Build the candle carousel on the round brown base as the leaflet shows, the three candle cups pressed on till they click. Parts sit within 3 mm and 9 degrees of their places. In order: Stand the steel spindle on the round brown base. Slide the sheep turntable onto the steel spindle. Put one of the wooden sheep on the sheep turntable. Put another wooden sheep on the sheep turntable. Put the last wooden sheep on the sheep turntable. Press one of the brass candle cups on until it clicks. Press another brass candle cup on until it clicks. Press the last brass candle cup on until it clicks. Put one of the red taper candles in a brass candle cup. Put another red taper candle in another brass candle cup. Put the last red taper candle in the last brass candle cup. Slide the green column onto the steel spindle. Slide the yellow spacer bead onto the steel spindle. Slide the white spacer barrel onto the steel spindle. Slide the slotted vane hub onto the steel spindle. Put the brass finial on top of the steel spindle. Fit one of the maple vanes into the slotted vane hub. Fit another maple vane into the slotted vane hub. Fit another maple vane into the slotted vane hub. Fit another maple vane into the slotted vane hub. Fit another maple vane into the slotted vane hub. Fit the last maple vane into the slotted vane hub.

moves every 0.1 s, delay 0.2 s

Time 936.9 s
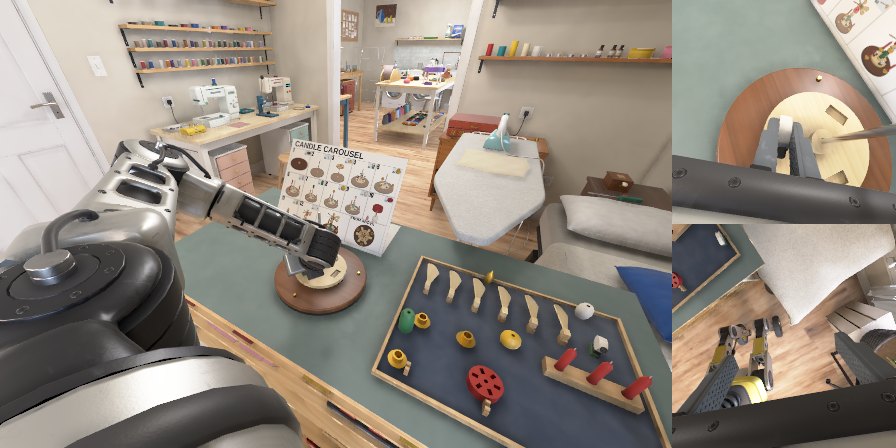C534 R603524208500600500565500424110e593503145 L478619376472575560590500543013e433539336 E550534

hold
L499500500500500500514
hold
L500500500
hold
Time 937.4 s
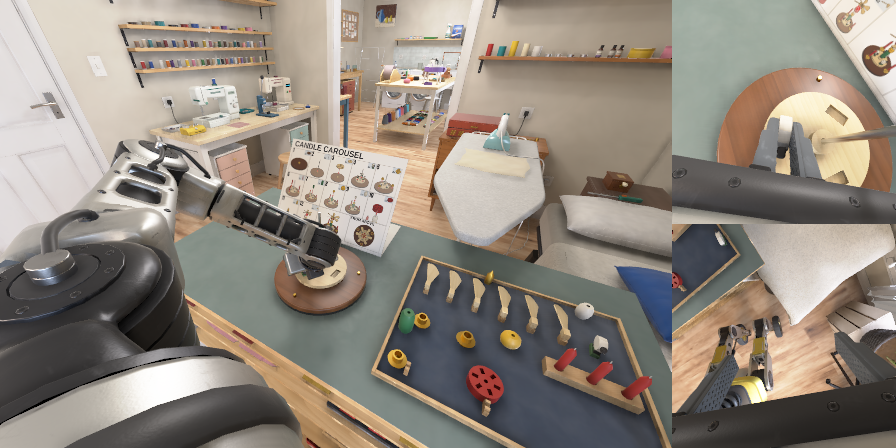C534 R603524208500600500565500424110e593503145 L477619376472575560590500543027e432539336 E550534

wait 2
L500487500
L500475498500500500511
L500475485500501500500
L503482472500503500500
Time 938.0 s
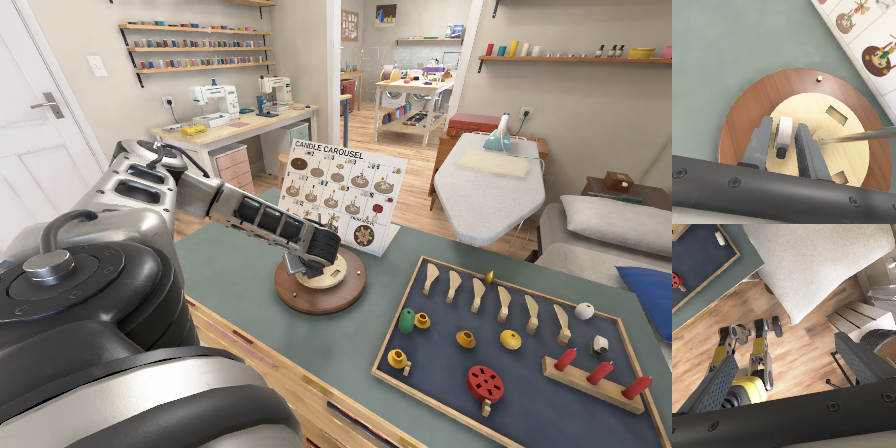C534 R603524208500600500565500424110e593503145 L478617376471575560590500543027e432539335 E550534

L520490469501506500500
L538496472501509500500
L549500475500510500500
L552500478500510500500e549501519
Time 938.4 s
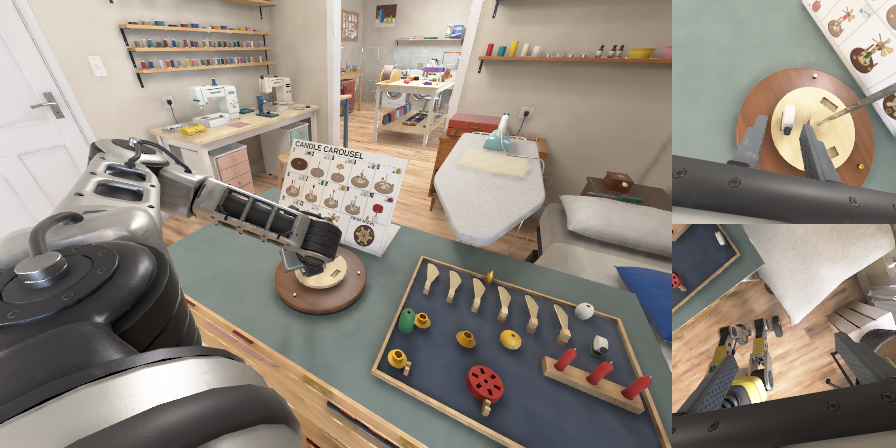C534 R603524208500600500565500424110e593503145 L483608365476575562593500537038e433538336 E550534

L551499479500510500500e549499516
L551499479500511500500
L551499479500511500500
L552499479499510500500
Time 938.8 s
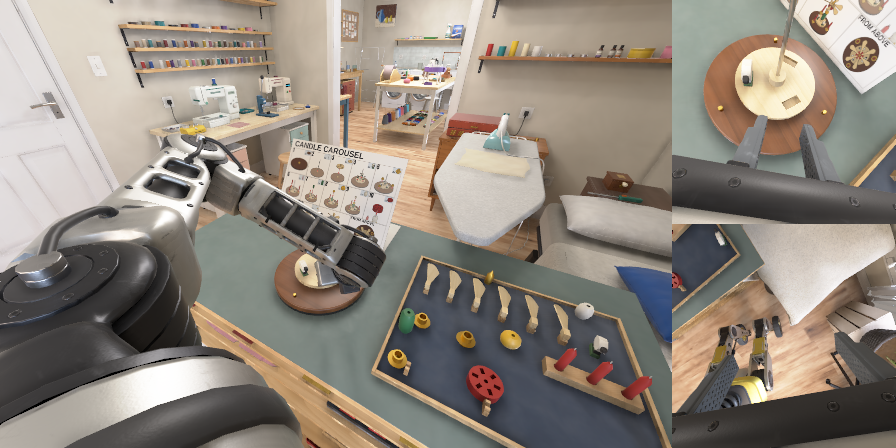C534 R603524208500600500565500424110e593503145 L505608356486574565598500522038e454539343 E550534

L552499479499510500500
L552499479500511500500
L551500479500511500500
L551499479500510500500e546499491
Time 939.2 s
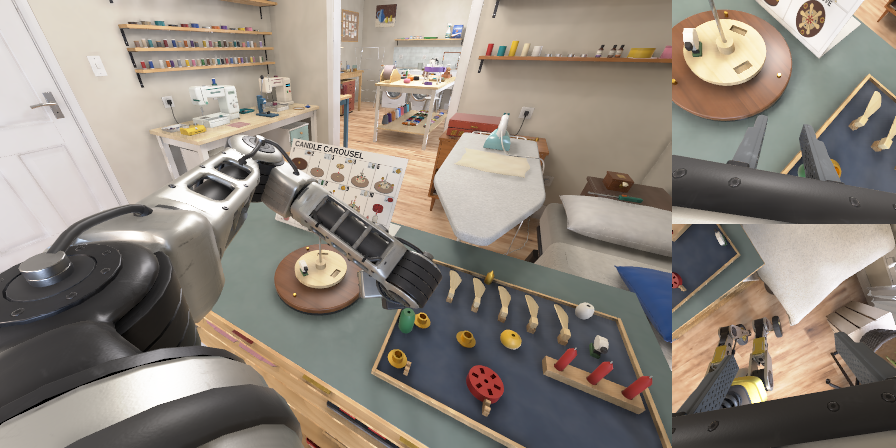C534 R603524208500600500565500424110e593503145 L528607347495575566600500507038e475540344 E550534

L551499478500510500500
L552498478500511499500
L551499478500511499500
L552499479500511499500
